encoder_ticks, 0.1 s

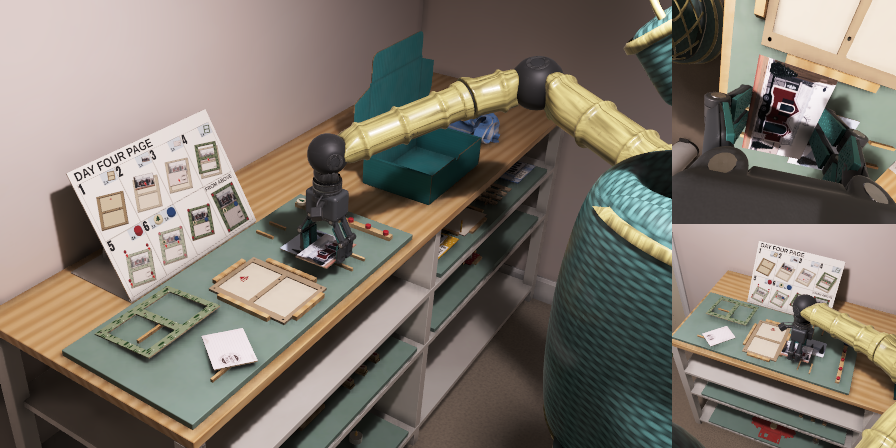R joints 100 15 72 90 100 75 -35, 752 110 68, -1 0 -100, 96 29 -1, 83. Torso joints 596. Camera -424 1064 1044, 66 -55 -52, -63 -78 3
3181,2218,2871,3068,3188,2903,1648,83,596

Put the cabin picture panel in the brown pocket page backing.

3172,2157,2877,3001,3195,2907,1643,75,596
